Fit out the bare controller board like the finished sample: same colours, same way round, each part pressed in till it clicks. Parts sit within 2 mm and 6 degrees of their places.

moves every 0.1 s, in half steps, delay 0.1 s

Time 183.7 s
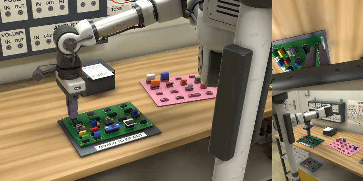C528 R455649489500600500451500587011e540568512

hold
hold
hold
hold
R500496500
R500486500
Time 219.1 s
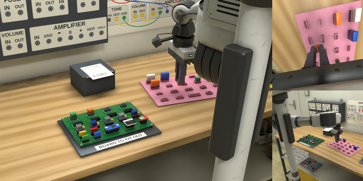C528 R534643534499600500463500593011e607561486

R402492446500494500500
R402492446500494500500
R402492446499494502500
R402494446499494502500
R402496446500492500500
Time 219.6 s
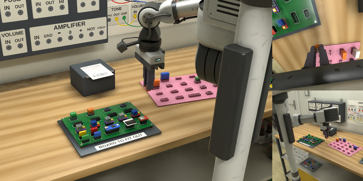C528 R505640517500600500458500591011e589559499

R407498449500492500500
R416500453500494500500
R430504461499496502500
R446506470499496502500e448518519
R463510480e465516513
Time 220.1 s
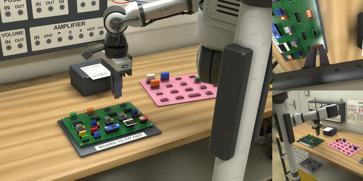C528 R484640505500600500453500588011e573560507

R479512488
R491510495
hold
hold
R500500500
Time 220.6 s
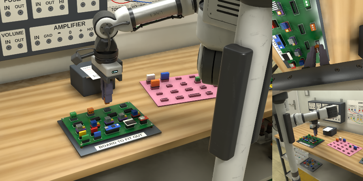C528 R479643502499600500452500588011e567563509

hold
R500504500
R502512501501500498500
R502518501
R500518500
R500516500
R500514500
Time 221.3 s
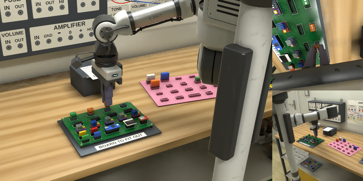C528 R479646502500600500452500588011e567564509

R500516500
R500522500
R500530500
R502538501
R502538501
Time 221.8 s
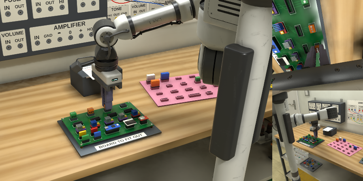C528 R479649502500600500452500588011e566566509

hold
R502530501
R502516501
R500506500
R500502500
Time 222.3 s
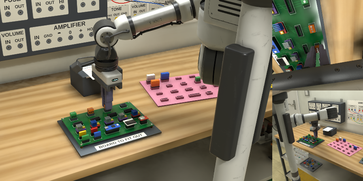C528 R479649502500600501452499588011e566566509

R500498500
hold
hold
R500498500500500500510
R500498500500500500507
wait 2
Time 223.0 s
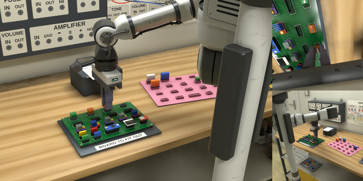C528 R479649502500600500452500588020e566565509

R502494501
R500486500
R507476504
R522472514
R539474529500500500504
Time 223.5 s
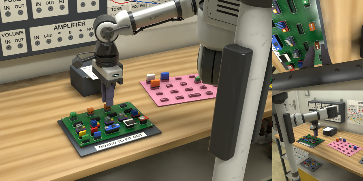C528 R480645503500600500452500588018e567563509

R557482541500502500500
R570488550
R578492557500504500500
R582496559500506500500
R583498560500506500500
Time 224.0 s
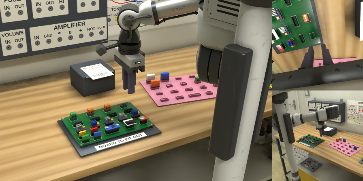C528 R499641517499600500455499589022e586560501

R585498561500506500500e558504466
R585498561501506498500e550506468
R583500560501506498500
R583500560500506500500
R583500560500506500500
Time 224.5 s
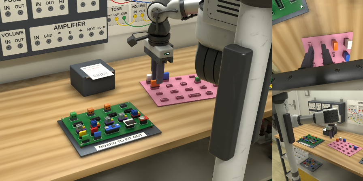C528 R520640532500600501459499591022e598560494

R583502560500506500500
R583504560500506500500
R583504560500508500500
R579504555
R570506550501506498500
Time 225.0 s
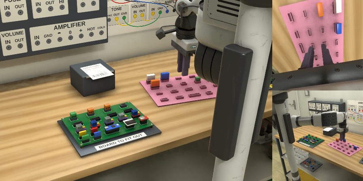C528 R544641550499600500465500594022e606562487

R558510544501506498500
R545512534500504500500
R531512522
R518512512
R508510507
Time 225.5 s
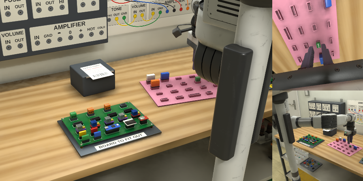C528 R555644558499600500468500595022e607565487

hold
hold
hold
hold
R500512500
R500524500
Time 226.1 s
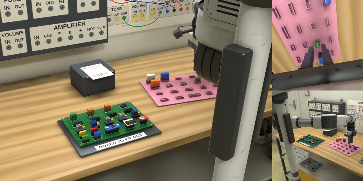C528 R555645559500600500468500595022e607566487

R500528500
R500526500
R501520498
R500514500
R500508500
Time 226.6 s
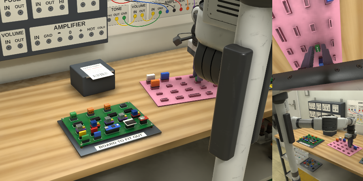C528 R555651558499600500468500595022e607569487

R500504500
hold
R500500500500502500478
hold
hold
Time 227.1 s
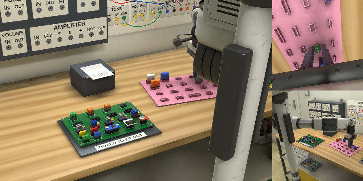C528 R555652558499600500468500595022e607569487

hold
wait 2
R500498500
R500488500
R497478498
R483472486500498500500
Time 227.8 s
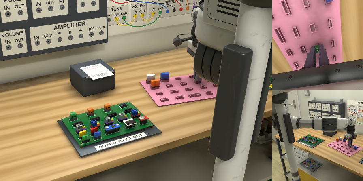C528 R555651558499600500468500595011e607569487

R463472472500496500500
R444476457500494500500
R429480447500494500500
R418484438500494500500
R411488434500494500500
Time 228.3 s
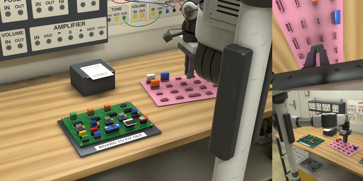C528 R541644548500600501465499594011e605562488

R410490432498492499500e478494520
R410490432497492501500
R410492432499494502500
R407492433500494500500
R408492431500492500500
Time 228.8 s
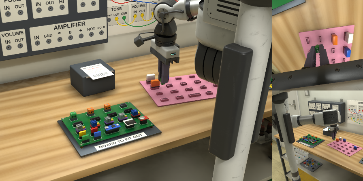C528 R517641529500600500459499591011e597560495

R410494432500492500500
R418498438499494502500
R427502446499494502500
R444506457500494500500
R457508467500496500500
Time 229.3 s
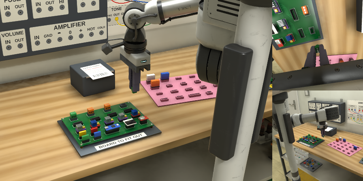C528 R496640513500600500453500588011e582560503

R472510480
R487512490
R497510498
hold
R500500500
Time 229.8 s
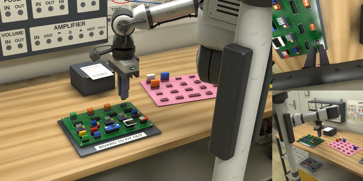C528 R491643509500600500452500588011e579561505

hold
R500500500
R500506500
R498512499499498497500
R498516499
R500516500501500498500
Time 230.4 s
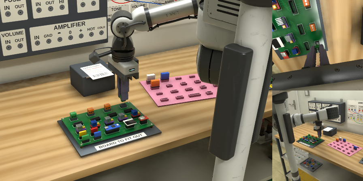C528 R491645509501600500451500587011e578562505

R502516501
R500514500
R500518500
R500524500
R500532500
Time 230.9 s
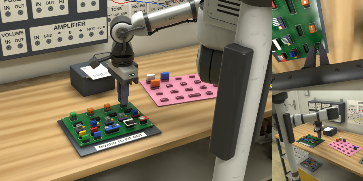C528 R491648509501600501452500588011e577564506

R500534500
R500536500
R500534500
R500522500
R500508500
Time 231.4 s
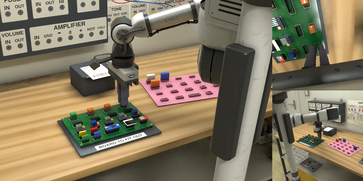C528 R491649509500600501452500588011e577564506

R500502500
R500498500
R500496500
hold
hold
R500496500500500500510
R500496500500500500507
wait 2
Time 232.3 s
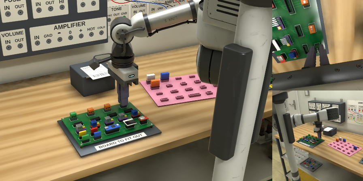C528 R491649509501600500452500588011e577564506

hold
hold
R500496500
R500486500
R505474507e512496495
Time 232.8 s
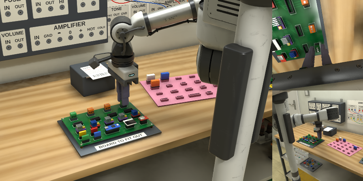C528 R491648509501600500452500588018e577563506

R514468519e516490491
R529472539500502500505
R540480559
R551488574500504500500
R557494582500508500500
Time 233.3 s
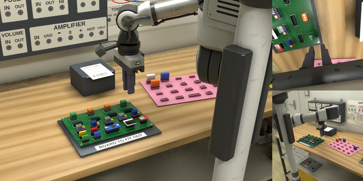C528 R498641519501600500453500588023e585560502

R561498584499510502500
R561500584499510502500
R562500587500510500500
R560502586500510500500
R557504582502510501500
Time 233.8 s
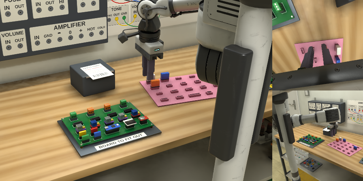C528 R513640542500600500461500592023e591562499

R551506574502510501500
R542510560500508500500
R533512548501506498500
R521514532
R511514517
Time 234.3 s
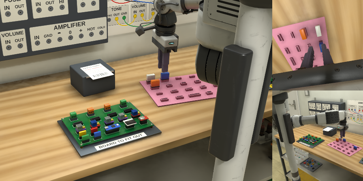C528 R525643559500600500468500595023e591565499

R505512507
hold
hold
hold
hold
R501510498499502502500
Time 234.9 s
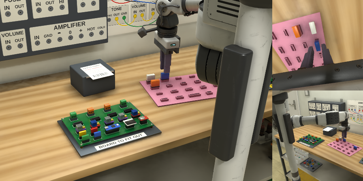C528 R526645560500600500468500595023e590566499

R503520499
R502522501
R499520502
R498516499
R500510500
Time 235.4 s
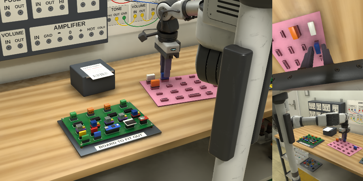C528 R526650560499600500468500595023e590569500

R500506500
R500504500
hold
R500500500500500500477
hold
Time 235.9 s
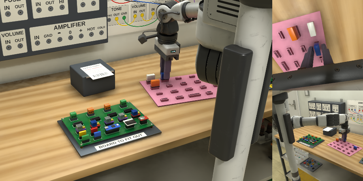C528 R526650560499600500468500595023e590569500

hold
hold
hold
R500490500
R499478497
R493464492
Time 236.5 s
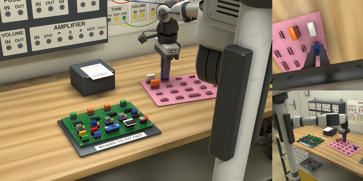C528 R526650560499600500468500595012e590569500

R485454482
R468454464500496500500
R452460446
R439470432500496500500
R434476425500494500500
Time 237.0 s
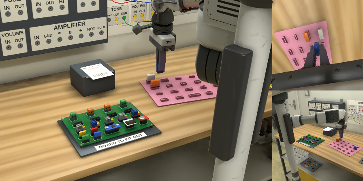C528 R520639553499600500467500594012e591562499

R432482421497494501500e484490507
R430484420497496501500
R430488420500496500500
R430490420500494500500
R430492420500494500500
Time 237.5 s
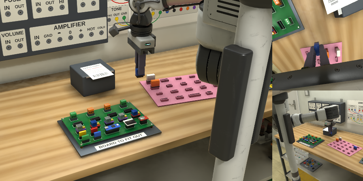C528 R502634532500600500463500593012e586558501

R430492420500494500500
R430494420
R430496420499496502500
R432498421499494502500
R432500421498494499500
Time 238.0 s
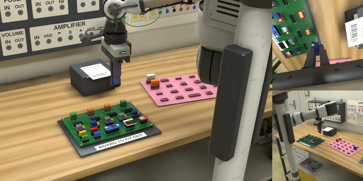C528 R481632508499600500458499591012e569555507

R430504420498494499500
R432508421500494500500
R439516428
R449522440500496500500
R461528458499496502500
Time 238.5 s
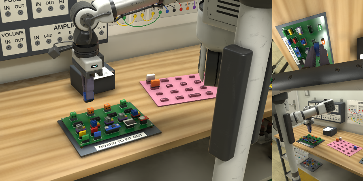C528 R466634489500600500454500589012e551555510

R474530472
R487526486
R496518495
hold
R500504500
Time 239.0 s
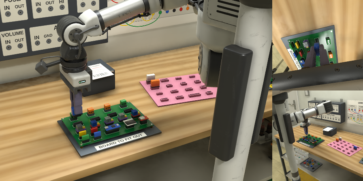C528 R460641482499600500452500588012e543559511

hold
R500500500
R500500500
R500506500501498498500
R502514501502498497500
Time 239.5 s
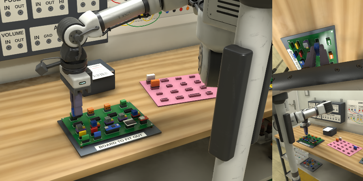C528 R460642482500600500452500588012e542560511

R502518501
R500518500
R500516500
R500514500
R500518500
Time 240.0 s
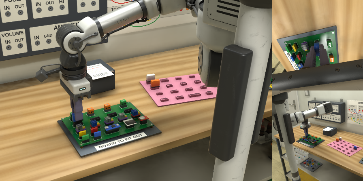C528 R460646482501600501452500587012e541561511

R500524500
R500534500e496524503
R502542501e496530503
R502538501
R502536501
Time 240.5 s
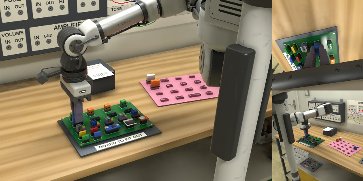C528 R460647482499600500451499587012e541564512

R502524501
R502510501
R500504500
R500498500
hold
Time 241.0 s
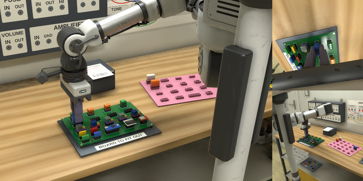C528 R460647482500600500451500587012e541563512

hold
R500498500501500498510
R500498500501500498507
hold
hold
hold
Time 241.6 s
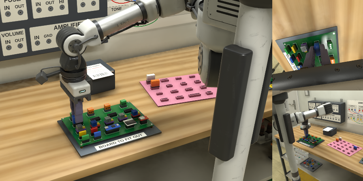C528 R460647482501600501451500587022e541563512

hold
R500494500
R500484500
R507474504
R520468513
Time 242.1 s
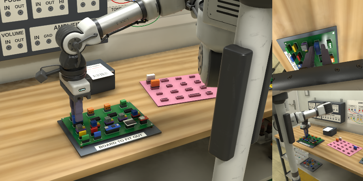C528 R460645482501600501451500587019e542561511

R539470529500500500504
R559480542
R573490554500502500500
R583496560498504499500
R588498565498504499500
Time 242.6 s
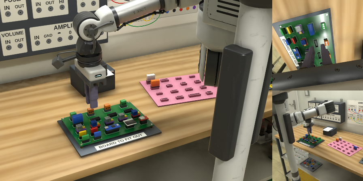C528 R474639492501600501452500588023e562557509

R589498566500504500500
R589498566500504500500
R589500563500504500500
R588502565500506500500
R588502565
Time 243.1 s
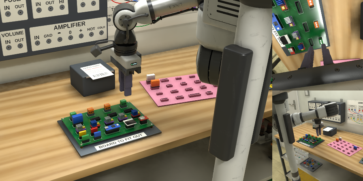C528 R495638508500600500455500589023e582556502

R589502566500504500500
R589502566500504500500
R588502565500506500500
R588504565
R588504565500504500500e540512469
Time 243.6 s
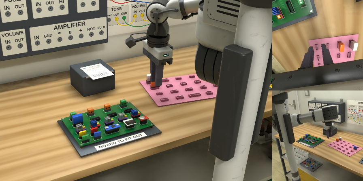C528 R521639528500600500460500592023e601556490

R588502565500506500500e536516472
R588502565
R589504563501504498500
R589506563501506498500
R589508566
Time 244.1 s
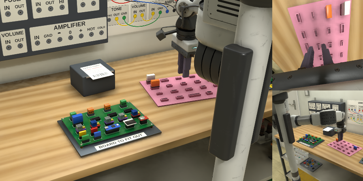C528 R542640544500600500463500593023e608559485

R582508562500504500500
R575508555500504500500
R562510546502504501500
R549512536
R535512524501502498500
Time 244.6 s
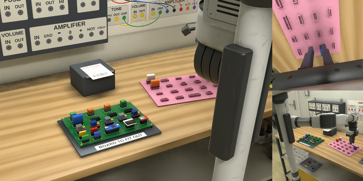C528 R564643560499600500467500594023e609564484

R519512515
R508510507
hold
hold
hold
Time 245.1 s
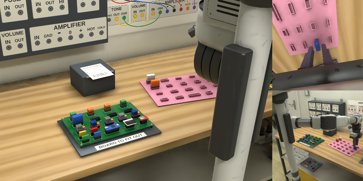C528 R568645563500600500468500595023e609565485

R500508500
R500518500500502500500
R500522500
R500520500
R500516500
R498510499
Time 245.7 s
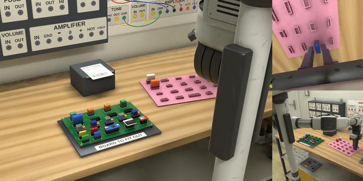C528 R568649563500600500469500595023e609568485

R500506500
R500504500
hold
R500500500502500501478
R500500500
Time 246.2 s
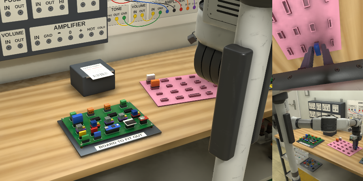C528 R568651563500600500469500595023e609568485

hold
hold
R500498500
R500490500
R497480498
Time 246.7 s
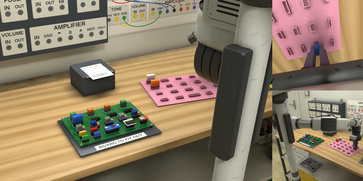C528 R568650563499600501469499595012e609568485

R483474489
R466474474497498501500
R447476459497496501500
R434482450500496500500
R425486442500496500500
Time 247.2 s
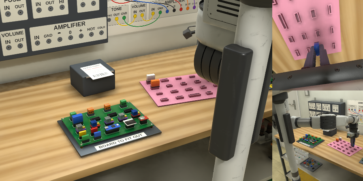C528 R559644556499600500467500594012e610563484

R418486438500496500500
R414488436500496500500
R414490436500496500500
R414490436499496502500
R414490436497494501500
